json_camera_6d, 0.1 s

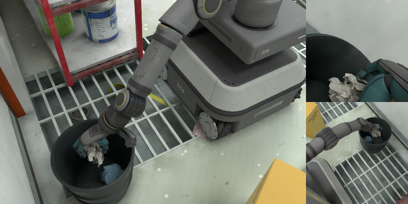R -175 146 855, -10 65 76, -97 11 -22, 48, tips 13 7 105, 17 66 105, 3 68 105. Camera 939, 0 -64 -77
{"arm": {"position": [-0.175, 0.146, 0.855], "rotation": [0.228, 0.754, -0.617, -0.969, 0.111, -0.222], "gripper": 0.048, "thumb": [0.013, 0.007, 0.105], "index": [0.017, 0.066, 0.105], "middle": [0.003, 0.068, 0.105]}}

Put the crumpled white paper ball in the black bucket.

{"arm": {"position": [-0.175, 0.173, 0.889], "rotation": [0.219, 0.751, -0.623, -0.973, 0.122, -0.196], "gripper": 0.033, "thumb": [0.013, 0.017, 0.104], "index": [0.017, 0.059, 0.104], "middle": [0.003, 0.065, 0.104]}}
